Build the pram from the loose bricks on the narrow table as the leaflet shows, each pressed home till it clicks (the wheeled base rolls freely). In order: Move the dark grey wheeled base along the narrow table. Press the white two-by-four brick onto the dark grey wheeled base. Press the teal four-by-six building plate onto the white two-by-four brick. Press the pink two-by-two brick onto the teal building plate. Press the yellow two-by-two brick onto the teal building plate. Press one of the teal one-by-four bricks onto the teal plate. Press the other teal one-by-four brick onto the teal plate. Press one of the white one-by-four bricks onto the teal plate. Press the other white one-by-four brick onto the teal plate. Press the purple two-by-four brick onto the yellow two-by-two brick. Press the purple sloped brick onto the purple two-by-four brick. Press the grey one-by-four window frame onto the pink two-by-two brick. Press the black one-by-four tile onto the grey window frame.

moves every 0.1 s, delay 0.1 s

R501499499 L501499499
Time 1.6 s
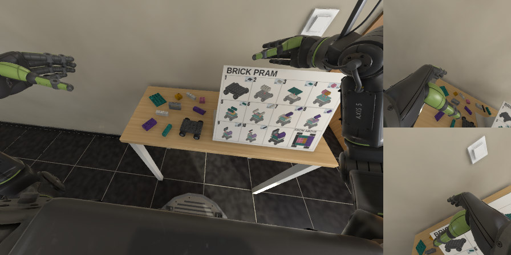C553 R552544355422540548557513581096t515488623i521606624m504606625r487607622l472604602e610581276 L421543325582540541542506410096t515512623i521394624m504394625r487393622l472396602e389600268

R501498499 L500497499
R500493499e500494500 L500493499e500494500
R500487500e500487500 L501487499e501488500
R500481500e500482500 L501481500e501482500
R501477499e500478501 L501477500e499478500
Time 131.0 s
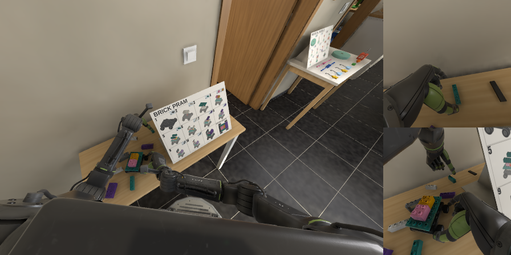C553 R440659310426568505508501600055t521499624i514593625m506544573r490541565l478540559e548621265 L431649366524594525574499433054t515500624i515406625m507457574r490460566l479461560e412619266

L502505501500504501500
L503511501501508500500
L504515501500510500500
L504515502500509501500
L504515503501506501500
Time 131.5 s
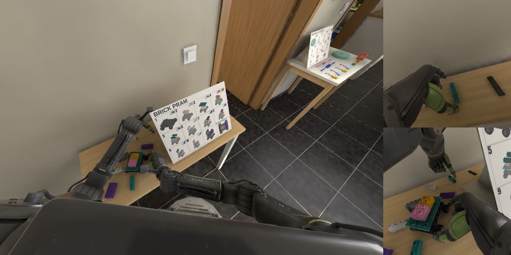C553 R440659311426568505508501600055t521499624i514593625m506544573r490541565l478540559e548621265 L433654366526594522566500425054t515500624i515406625m507457574r490460566l479461560e411618265

L504515503
L503512502
L502506501
L502502500
L501500500
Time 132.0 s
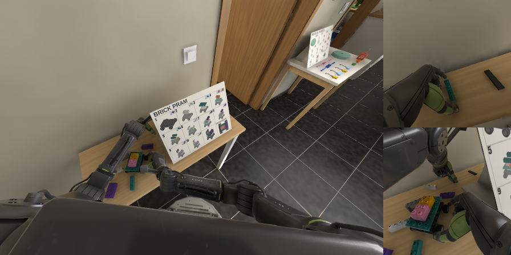C553 R440659310426568505508501600055t521499624i514593625m506544573r490541565l478540559e548621265 L434660368526594522563501423054t515500624i515406625m507457574r490460566l479461560e412619265

hold
hold
Lt500494500i500506500
hold
Lt500495500i500505500
Lt500495500i500505500
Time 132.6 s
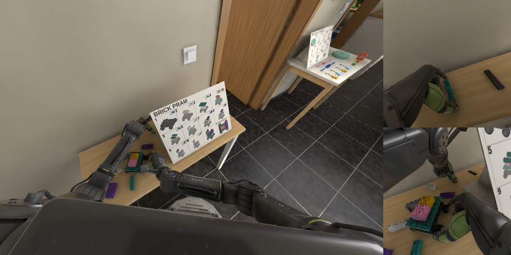C553 R440659310426568505508501600055t521499624i514593625m506544573r490541565l478540559e548621265 L434660368526594522564501423046t515495624i515412625m507457574r490460566l479461560e412619265

Lt500495500i500506500
Lt500495500i500505500
Lt501500500i500501500
Lt501493500i501507500m500500499r500500499l500500499
Lt501486499i501514499m500500497r500500497l500500497
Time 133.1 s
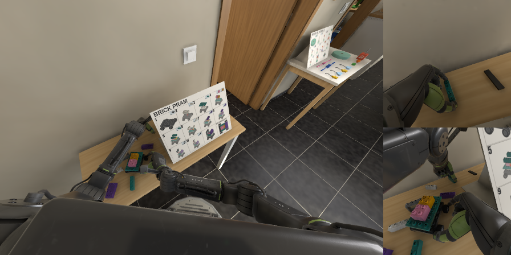C553 R440659310426568505508501600055t521499624i514593625m506544573r490541565l478540559e548621265 L434660368526594522564501423041t515492624i515416625m507457574r490460566l479461560e412619265

Lt500482499i501518499
Lm500500497r500500497l501500497
Lt501481498i502519498m500500497r500500497l501499498
Lt501481498m500500497r500500497l501499498
Lm500500497r500500497l500500498
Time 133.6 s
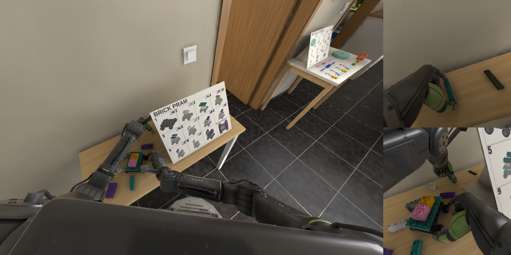C553 R440659310426568505508501600055t521499624i514593625m506544573r490541565l478540559e548621265 L434660368526594522564501423039t515491624i515418626m507457569r490460562l479460556e412619265

hold
L501498499m500500497r500499497l500500498
L501493499e495497502
L499485499499500500500m500500497l500499498
L494476497498498498500m500499498r499499498
